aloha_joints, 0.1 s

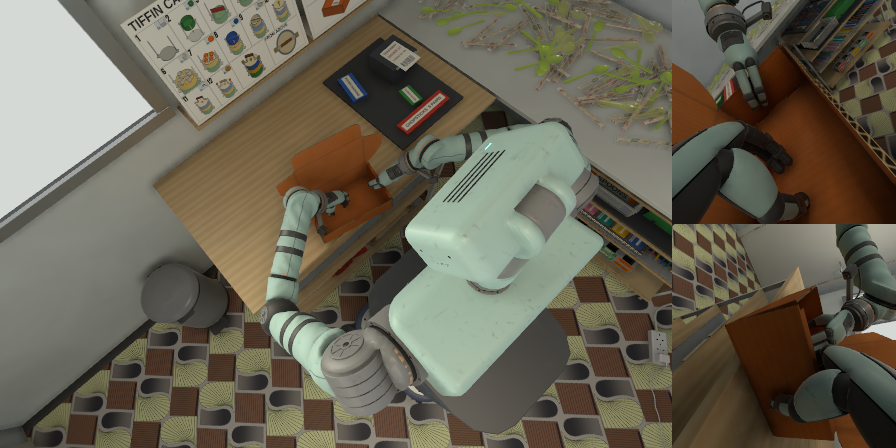R joints 20 56 -42 119 58 -42 -24, 412 -158 788, 46 2 -89, 17 98 11, 4, tips 13 42 103, 17 58 105, 4 59 104. L joints 44 23 -46 87 88 -78 -20, 436 -7 774, 0 0 -100, 1 100 0, 31, tips 12 -19 104, 17 -62 105, 4 -63 105. Torso joints 242. Base. Camera 67 208 1764, 32 -17 -93, -66 -75 -9
[0.774, 0.406, -0.802, 1.519, 1.543, -1.363, -0.344, 0.39, 0.012, -0.019, 0.104, 0.017, -0.062, 0.105, 0.004, -0.063, 0.105, 0.354, 0.970, -0.735, 2.072, 1.016, -0.727, -0.418, 0.05, 0.013, 0.042, 0.103, 0.017, 0.058, 0.105, 0.004, 0.059, 0.104, 0.242, 0.000, 0.000, 0.000]

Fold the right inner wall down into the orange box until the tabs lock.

[0.765, 0.398, -0.805, 1.496, 1.533, -1.354, -0.370, 0.42, 0.012, -0.017, 0.105, 0.017, -0.062, 0.105, 0.004, -0.063, 0.105, 0.322, 0.977, -0.752, 2.031, 1.004, -0.562, -0.566, 0.00, 0.015, 0.056, 0.096, 0.017, 0.050, 0.103, 0.004, 0.055, 0.103, 0.241, 0.000, 0.000, 0.000]
